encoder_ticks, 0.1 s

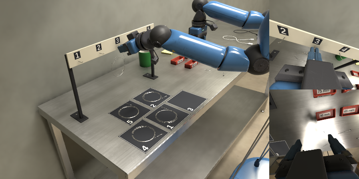R joints -22 22 86 0 -109 22, 530 -33 132, 0 0 -100, 0 -100 0, 94. L joints 25 10 99 35 -49 -27, 659 376 244, 93 -5 -37, 0 -99 14, 5. Torso joints 795. Base. Camera 2 996 553, 61 -62 -49, -74 -67 -7
1796,2303,3031,2048,810,2300,94,2330,2158,3180,2448,1485,1738,5,795,0,0,2048

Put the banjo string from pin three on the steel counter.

1796,2303,3031,2048,810,2300,94,2336,2151,3192,2450,1478,1737,7,795,0,0,2048
